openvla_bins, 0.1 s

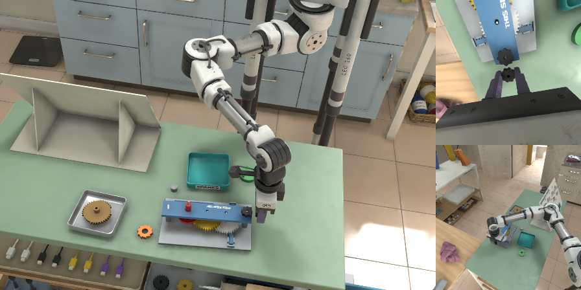R 112 179 1327, -7 69 72, 6 -71 70, 26. Base. Camera 2008, 6 -69 -72

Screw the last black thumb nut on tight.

112 122 124 130 114 113 0 128 128 128
